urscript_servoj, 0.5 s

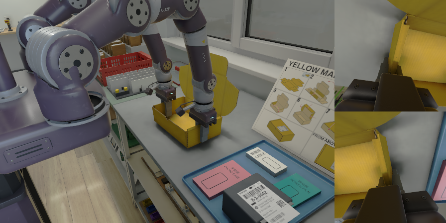R joints -11 66 8 89 8 16 4, 471 -103 813, -1 4 -100, -1 -100 -4, 14. L joints -6 57 27 78 7 18 -2, 473 135 813, 0 -4 -100, -2 -100 4, 15. Torso joints 790. Base. Camera -6 -657 1323, 46 75 -48, 84 -55 -6
servoj([-0.1869, 1.1527, 0.1471, 1.5550, 0.1325, 0.2854, 0.0703]) # right
rq_move(216) # right
servoj([-0.1090, 0.9945, 0.4677, 1.3565, 0.1232, 0.3195, -0.0279]) # left
rq_move(215) # left
set_torso([0.790])
set_base([0.000, 0.000, 0.0000])

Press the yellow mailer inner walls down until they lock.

servoj([-0.2347, 1.2261, 0.1294, 1.4872, -0.2179, 0.3284, 0.4491]) # right
rq_move(235) # right
servoj([-0.1570, 1.0688, 0.4467, 1.3026, -0.2064, 0.3369, 0.3336]) # left
rq_move(234) # left
set_base([0.000, 0.000, -0.0002])
